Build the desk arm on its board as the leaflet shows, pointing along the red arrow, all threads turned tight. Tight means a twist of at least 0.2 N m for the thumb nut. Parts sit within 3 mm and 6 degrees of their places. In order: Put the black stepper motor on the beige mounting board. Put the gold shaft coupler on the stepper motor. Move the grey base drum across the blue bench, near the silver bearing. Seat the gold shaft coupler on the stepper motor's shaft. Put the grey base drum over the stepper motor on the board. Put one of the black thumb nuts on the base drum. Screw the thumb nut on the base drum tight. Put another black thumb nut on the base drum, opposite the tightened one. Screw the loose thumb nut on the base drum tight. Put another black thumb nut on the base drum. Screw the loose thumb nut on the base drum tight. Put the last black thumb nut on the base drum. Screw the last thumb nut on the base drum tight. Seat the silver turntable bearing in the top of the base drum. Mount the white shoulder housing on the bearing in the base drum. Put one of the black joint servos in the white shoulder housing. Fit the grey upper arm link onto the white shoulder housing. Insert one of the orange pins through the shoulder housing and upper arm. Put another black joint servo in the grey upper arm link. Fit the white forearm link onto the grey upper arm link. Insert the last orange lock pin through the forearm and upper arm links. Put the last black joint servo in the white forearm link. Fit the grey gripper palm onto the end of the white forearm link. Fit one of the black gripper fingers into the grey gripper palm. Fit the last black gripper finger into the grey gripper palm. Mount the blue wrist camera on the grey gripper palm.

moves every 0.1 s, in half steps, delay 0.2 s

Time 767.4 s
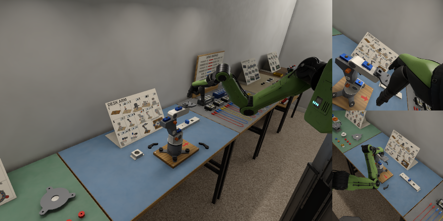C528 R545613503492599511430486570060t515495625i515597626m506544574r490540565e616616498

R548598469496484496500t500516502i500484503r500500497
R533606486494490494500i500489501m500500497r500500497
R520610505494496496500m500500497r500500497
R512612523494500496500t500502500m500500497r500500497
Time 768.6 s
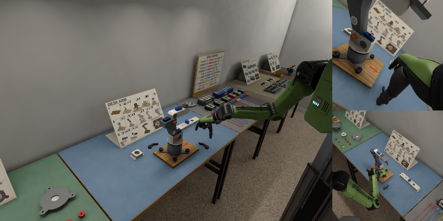C528 R564674512499600505427496568063t515494624i515600625m506544574r490540566e657624502

R529554544500508498500
R516530525
R505510510
hold
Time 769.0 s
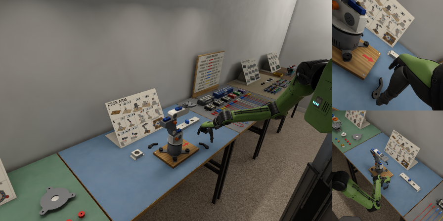C528 R570687522501600504431498572063t515494624i515600625m506544574r490540566e660623503

R500498500
hold
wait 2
R500524500498498500500
R502548500496494500500
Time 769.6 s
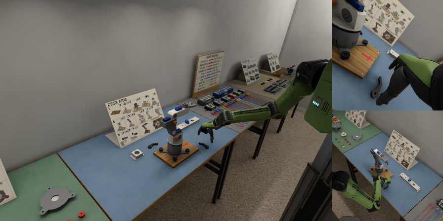C528 R571688523501600504431498572063t515494624i515600625m506544574r490540566e660622503

R502560500496494500500
R500554500496494502500
R500542500498494502500
R502532500498496500500
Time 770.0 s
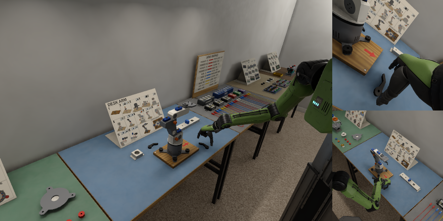C528 R571695523501600502429499570063t515494624i515600625m506544574r490540566e659624501

R502516500
R500506498
hold
hold
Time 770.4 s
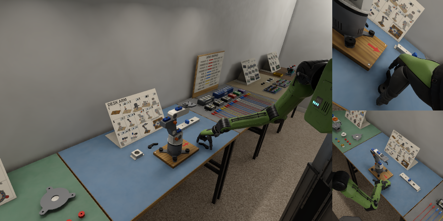C528 R571703522501600501427500568063t515494624i515600625m506544574r490540566e657626498

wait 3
Rt500506500i500494500
hold
Ri500495500
Rt500505500i500495500
Rt500506500i500495500
Rt500506500i500495500
Rt500502500i500499500
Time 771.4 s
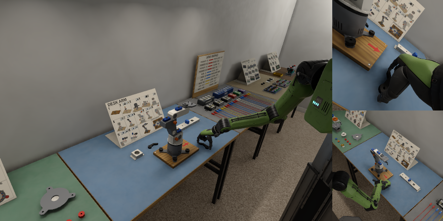C528 R571703522501600500427500568053t515500624i515593625m506544574r490540566e657626498

Rt500508501i500492501m500500499r500500499
Rt501514501i501485501m500500497r500500497
Rt501519500i501481500
Rm500500497r500500497
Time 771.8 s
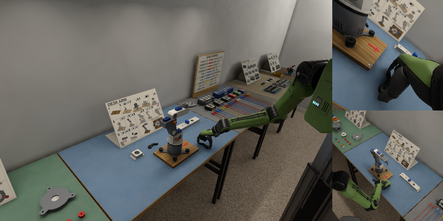C528 R571703522501600501427500568050t515503624i515591625m506544574r490540566e657626498

Rm500500497r500500497
Rm500500497
Rm500500497r500500497
hold
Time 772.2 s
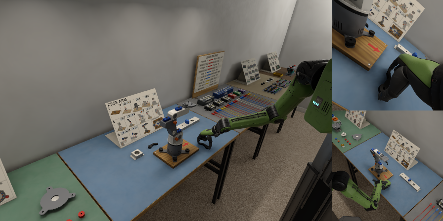C528 R571703522501600501427500568048t515504625i515590626m506544570r490540562e657626498

R500490502m500500497r500501497
R498472504502504502500
R491450509504508502500
R483434515504512502500t500518500m500501497r500501498
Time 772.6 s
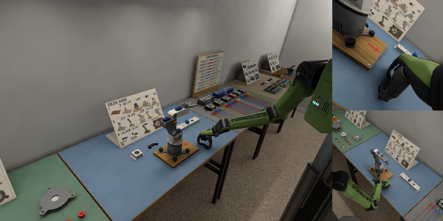C528 R571702522501600501427500568048t515504625i515590626m506544567r490540559e658626498

R476420522506514502500
R474408526508518505500
R474400526508520505500
R476396526510524505500
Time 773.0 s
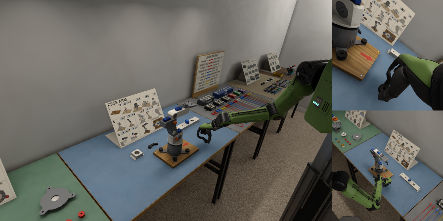C528 R568689526499600504432497574049t515504625i515590626m506545563r490542556e658623503

R476396530510526505500
R476398534508530505500
R477404537508534503500
R479410537506536500500
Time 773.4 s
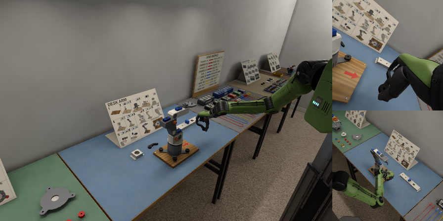C528 R563669532496599510445489583049t515504625i515590626m506545563r490542556e653617510

R481418539502538500500
R481424541500538500500
R483426547500538500500
R484428553498538502500
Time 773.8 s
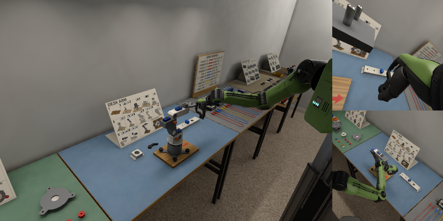C528 R559650539498599514468486594049t515504625i515590626m506545563r490542556e642613514

R484430559498538502500
R486432563496538502500
R490432565494538504500
R496432566492538503500
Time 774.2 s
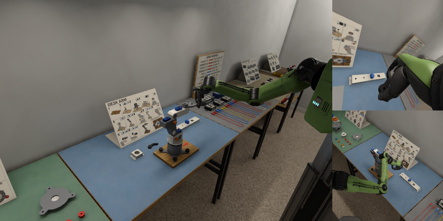C528 R555637548500599513492487599049t515504625i515590626m506545563r490542556e629608515

R502434564492536505500
R508436563490536505500
R512442559488534505500
R514448553486530505500
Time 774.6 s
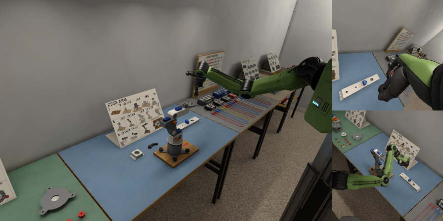C528 R553622563501600507522493597049t515504625i515590626m506545563r490542556e617598518

R514462537490522505500
R509480517
hold
hold
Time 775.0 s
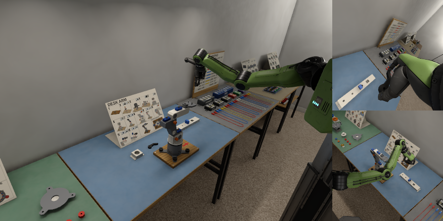C528 R555612573497600497542504591049t515504625i515590626m506545563r490542556e610586520

R500500500500500500500
R500500500
hold
B500500503
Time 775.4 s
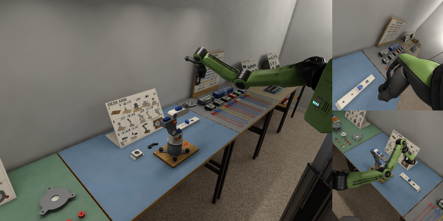C528 R556611573497600497543504590049t515504625i515590626m506545563r490542556e610586520

B500500510
B500500521
R498500498 B500500533
B500500544
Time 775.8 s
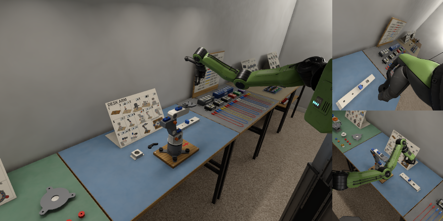C528 R554611572497600497542504591049t515504625i515590626m506545563r490542556e609586520

R498500496 B500500554
R498500496 B500500562
B500500570
B500500575
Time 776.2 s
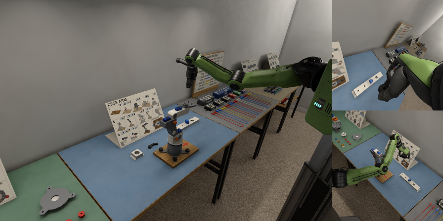C528 R537611558497600497531504595049t515504625i515590626m506545563r490542556e597586512

R500498498 B500500580
B500500583
R500498498 B500500585
B500500585
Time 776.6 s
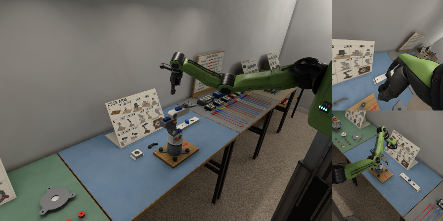C528 R513611531498600496514504599049t515504625i515590626m506545563r490542556e578586494

B500500583
B500500579
B500500574
B500500567
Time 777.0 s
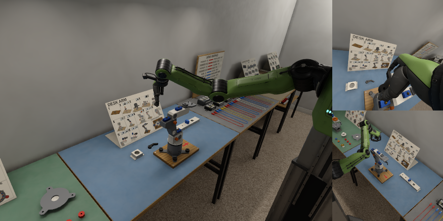C528 R487611484499600496487504599049t515504625i515590626m506545563r490542556e561586470

B500500559
B500500551
B500500541
R500500502 B500500530
